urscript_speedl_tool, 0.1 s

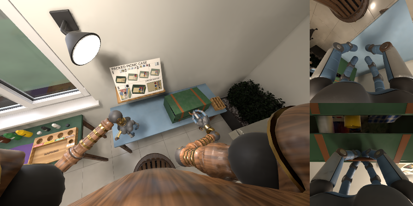R 416 948 494, -31 23 92, -72 -69 -7, 11, tips 0 -18 179, 15 0 178, 0 13 177, -15 0 177. L -192 859 276, 17 98 2, -91 17 -37, 40, tips 0 30 179, 29 0 179, 0 -29 179, -29 0 179. Base. Camera 1147, 0 84 54, 100 0 0

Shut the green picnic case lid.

speedl(in_tool([0.023, -0.024, 0.010, -0.03, -0.03, -0.01]), a=5) # right
rq_move(255) # right
set_thumb([0.000, 0.019, -0.014]) # right
set_index([-0.029, -0.001, -0.024]) # right
set_middle([0.001, -0.028, -0.024]) # right
set_ring([0.028, -0.002, -0.027]) # right
speedl(in_tool([-0.003, -0.003, 0.002, 0.00, 0.00, 0.00]), a=5) # left
rq_move(203) # left
set_thumb([0.000, 0.000, 0.000]) # left
set_index([0.000, 0.000, 0.000]) # left
set_middle([0.000, 0.000, 0.000]) # left
set_ring([0.000, 0.000, 0.000]) # left
set_base([0.000, 0.000, 0.00])
